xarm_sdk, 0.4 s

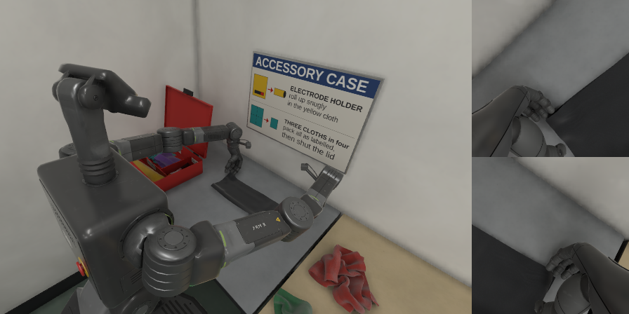R 621 -248 845, -55 20 -81, 84 7 -55, 49, tips 15 15 124, 21 79 126, 4 79 125, -13 79 122, -28 81 110. L 618 155 844, -55 4 -83, -83 5 55, 51, tips 15 -14 124, 21 -80 125, 4 -80 125, -13 -80 122, -28 -82 110. Base. Camera -92 -469 1559, 64 54 -55, 67 -74 5
right.set_servo_cartesian([620.7, -247.9, 845.5, -146.1, -11.9, 86.7])
right.set_gripper_position(437)
right.move_thumb(14.6, 14.7, 124.4)
right.move_index(21.3, 79.0, 125.5)
right.move_middle(3.6, 79.2, 125.3)
right.move_ring(-12.8, 79.3, 122.0)
right.move_little(-27.6, 81.2, 109.6)
left.set_servo_cartesian([618.4, 155.5, 843.9, 146.6, 0.0, -93.6])
left.set_gripper_position(449)
left.move_thumb(14.6, -14.1, 124.3)
left.move_index(21.3, -79.7, 125.2)
left.move_middle(3.8, -79.8, 125.2)
left.move_ring(-12.8, -80.3, 121.8)
left.move_little(-27.8, -82.1, 109.7)
base.move(0.0, 0.0, 0.0)

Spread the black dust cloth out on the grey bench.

right.set_servo_cartesian([621.3, -247.8, 846.5, -146.1, -11.9, 86.7])
right.set_gripper_position(524)
right.move_thumb(14.7, 9.7, 124.4)
right.move_index(21.3, 83.9, 125.5)
right.move_middle(3.7, 83.9, 125.3)
right.move_ring(-12.8, 84.1, 122.0)
right.move_little(-27.6, 86.2, 109.6)
left.set_servo_cartesian([619.3, 155.5, 844.9, 146.6, 0.0, -93.7])
left.set_gripper_position(535)
left.move_thumb(14.7, -9.1, 124.3)
left.move_index(21.3, -84.6, 125.2)
left.move_middle(3.8, -84.7, 125.1)
left.move_ring(-12.8, -85.1, 121.7)
left.move_little(-27.8, -87.2, 108.7)
